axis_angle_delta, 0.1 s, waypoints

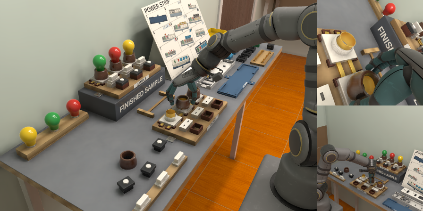R 463 -107 52, -1 0 -100, 88 48 -1, 55, tips 12 5 104, 20 73 105, 6 73 105. Base. Camera 92 645 578, 44 -71 -54, -85 -52 0

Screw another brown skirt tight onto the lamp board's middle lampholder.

position: 0.0 0.0 0.0; rotation: 0.02 -0.02 1.00 25.2; gripper: 5.5; thumb: 0.0 0.0 0.0; index: 0.0 0.0 0.0; middle: 0.0 0.0 0.0
base: 0.0 0.0 0.0
